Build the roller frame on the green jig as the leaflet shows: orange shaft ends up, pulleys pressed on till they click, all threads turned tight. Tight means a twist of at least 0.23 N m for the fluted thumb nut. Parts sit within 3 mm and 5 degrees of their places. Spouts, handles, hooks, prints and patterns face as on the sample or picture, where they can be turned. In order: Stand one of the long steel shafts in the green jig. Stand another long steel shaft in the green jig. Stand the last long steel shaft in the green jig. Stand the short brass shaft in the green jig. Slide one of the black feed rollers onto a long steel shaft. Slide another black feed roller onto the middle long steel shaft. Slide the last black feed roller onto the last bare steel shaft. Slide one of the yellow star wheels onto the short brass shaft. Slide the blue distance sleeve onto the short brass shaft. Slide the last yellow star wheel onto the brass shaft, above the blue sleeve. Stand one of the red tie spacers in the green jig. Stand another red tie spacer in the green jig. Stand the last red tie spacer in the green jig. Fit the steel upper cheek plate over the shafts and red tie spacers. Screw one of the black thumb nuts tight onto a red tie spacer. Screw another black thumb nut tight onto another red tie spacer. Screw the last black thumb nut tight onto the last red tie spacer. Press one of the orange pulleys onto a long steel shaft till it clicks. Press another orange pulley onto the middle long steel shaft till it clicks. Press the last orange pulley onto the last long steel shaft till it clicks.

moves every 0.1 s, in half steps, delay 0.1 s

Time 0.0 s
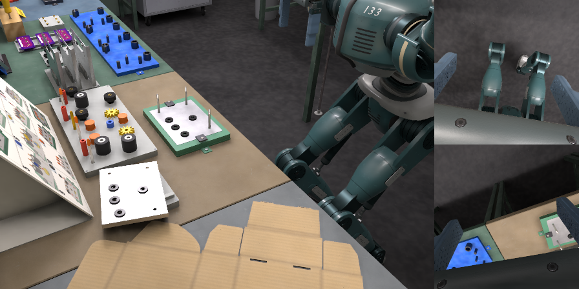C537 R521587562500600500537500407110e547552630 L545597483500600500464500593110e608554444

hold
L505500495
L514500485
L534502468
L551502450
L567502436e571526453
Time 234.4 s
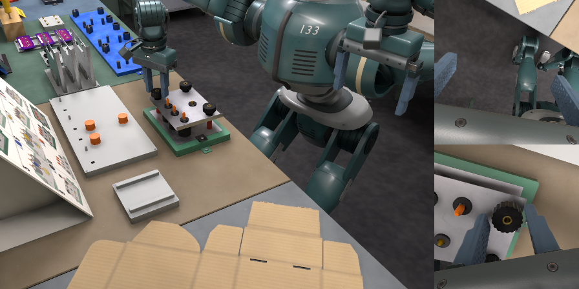C537 R460645502500600500410500544042e444585575 L566598413501600500430501571110e634576414

R500500500500452500500
hold
hold
R500500500500500500480
hold
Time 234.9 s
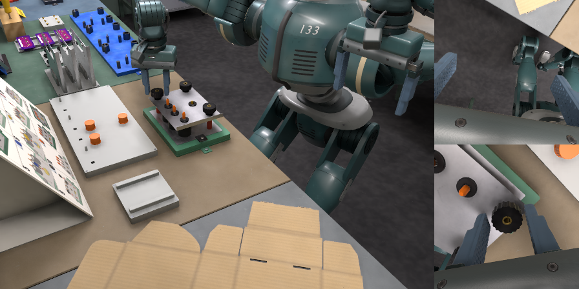C537 R460645502500600500400500508042e444586575 L566598413501600500430501571110e634576414

hold
hold
R502500501500508500500
R502500501500542500500e504490497
R502500501500578500500
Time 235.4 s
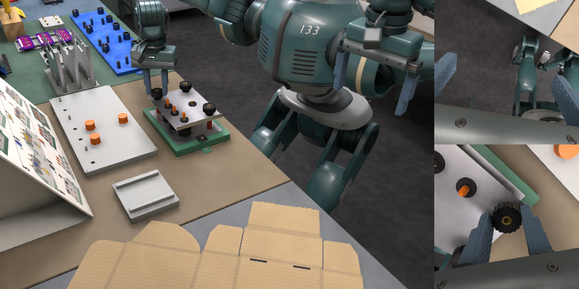C537 R460645502500600500401500510033e444586575 L566598413501600500430501571110e634576414

R502500501500598500500
R502500501500600500500e503490499
R502500501500602500500
R502500501500598500500
R502500501500564500500
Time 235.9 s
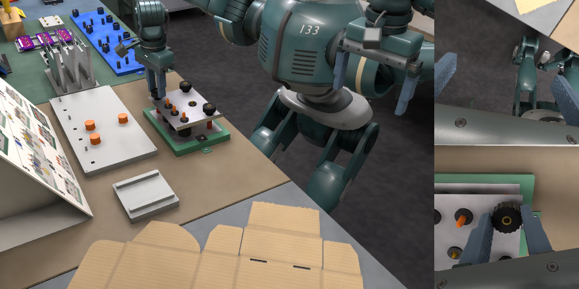C537 R460645502500600500438500578033e445584575 L566598413501600500430501571110e634576414

hold
R503500499500510500500
hold
hold
R502500501500506500510
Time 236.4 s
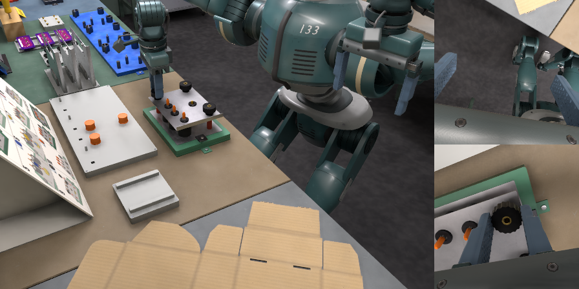C537 R460645502500600500460500592033e445584575 L566598413501600500430501571110e634576414

R502500501500506500509
hold
hold
hold
hold
R500488500
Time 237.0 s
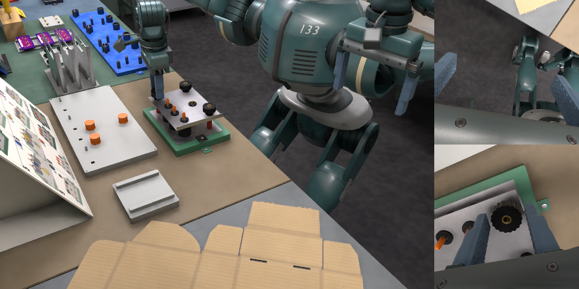C537 R460645502500600500462500593042e445584575 L566598413501600500430501571110e634576414

R498476499e506486501
R491470495500498500500
R482472490500496500500
R480482491500488500500
R480492491500480500500
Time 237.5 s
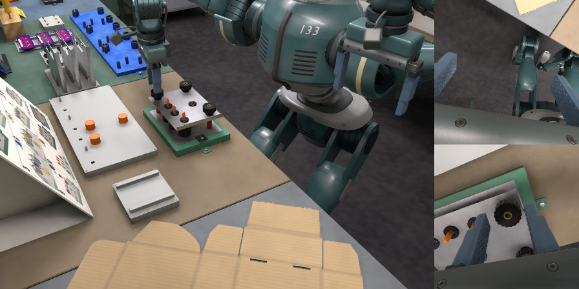C537 R459640501500600500461500592042e446581575 L566598413501600500430501571110e634577414

R471502486500472500500
R456508481500466500500
R446512477500464500500
R444512477500464500500
R452512479500468500500
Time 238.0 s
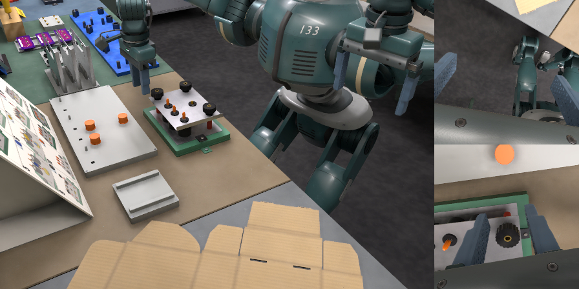C537 R449640497500600500439500579042e444583572 L566598413501600500430501571110e633577414

R464510483500470500500
R469512485499468502500
R469512485499464502500e497502485
R461516483500462500500e496502482
R454520480500460500500
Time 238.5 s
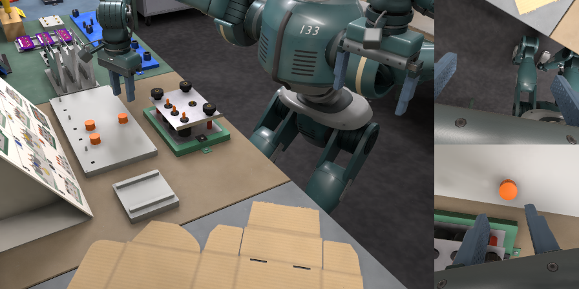C537 R439643492500600500418500557042e443585567 L566598413501600500430501571110e634577414

R451524478500460500500
R451522478500460500500
R451520478500462500500
R451520478499462502500
R456520481499464502500
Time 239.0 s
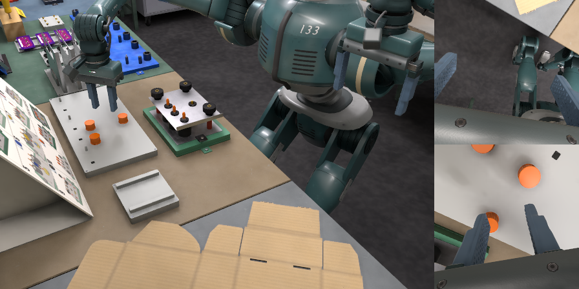C537 R426649486500600500403500525042e441588560 L566598413501600500430501571110e634576414

R461516483500468500500
R472512489500478500500
R481508492500486500500
hold
hold
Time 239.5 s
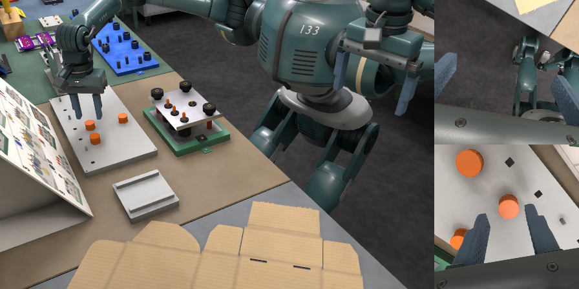C537 R417653482500600500400500501042e440591554 L566598413501600500430501571110e634576414

hold
hold
R500512500
R500524500
R499532502
R500528500500498500492
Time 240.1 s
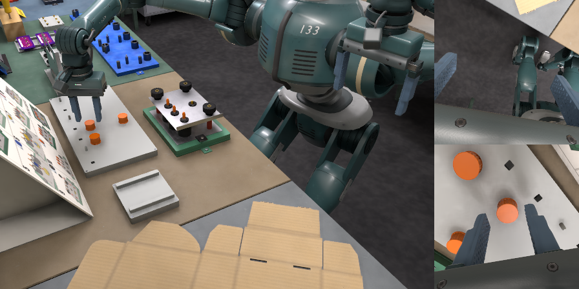C537 R417655482500600500400500500042e440592553 L566598413501600500430501571110e634576414

R500520500
R500510500
hold
hold
R500500500500500500466
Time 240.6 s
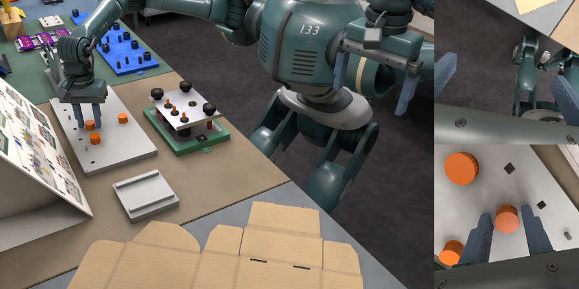C537 R417659482500600500400500499034e440594553 L566598413501600500430501571110e634576414

hold
hold
hold
R500498500
R500488500
R503474499
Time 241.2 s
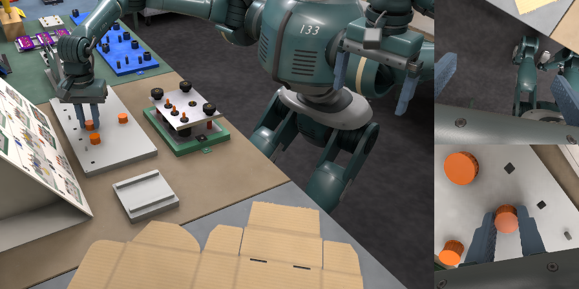C537 R417659482500600500400500499025e440594553 L566598413501600500430501571110e634576414

R517454502
R540442506e507468520
R571448512e509466530
R596462516
R606472519
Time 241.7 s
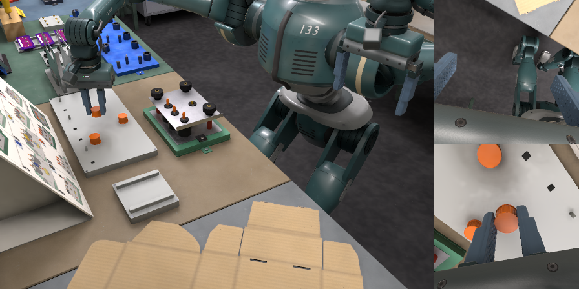C537 R425648483500600499400500499025e441588557 L566598413501600500430501571110e634577414

R609472518
R611472517
R609474518
R601478516e509474505
R588482514
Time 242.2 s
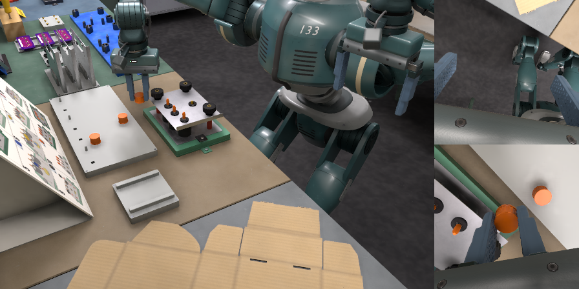C537 R453641488500600500400500499025e443583563 L566598413501600500430501571110e633577414

R563488509
R540494506
R520498502
R506498501500502500500
R500500500
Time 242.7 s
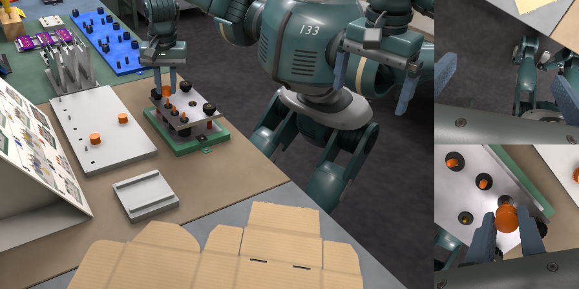C537 R468638491500600500400500499025e444579562 L566598413501600500430501571110e634576414

hold
hold
hold
R500508500
R500516500
R500522500
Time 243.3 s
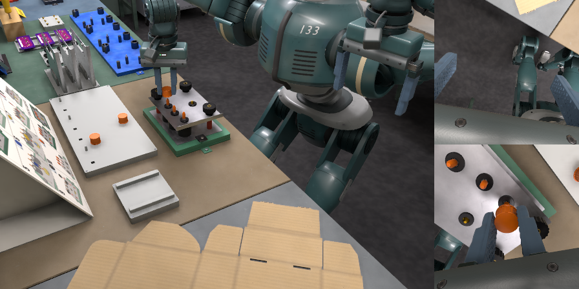C537 R468639491500600500400500500025e444579562 L566598413501600500430501571110e634576414

R500524500498500499500
R500524500
R500524500
R500522500
R500520500
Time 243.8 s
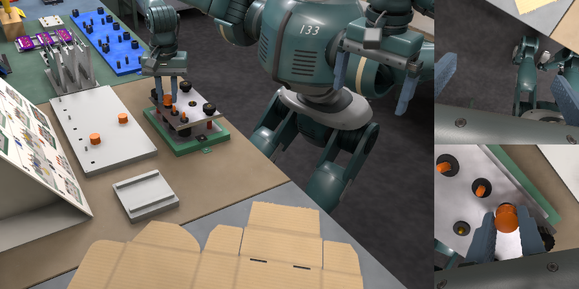C537 R468645491500600499400500500025e443582562 L566598413501600500430501571110e634576414

R499526502
R499532502
hold
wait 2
R499524502
R499516502
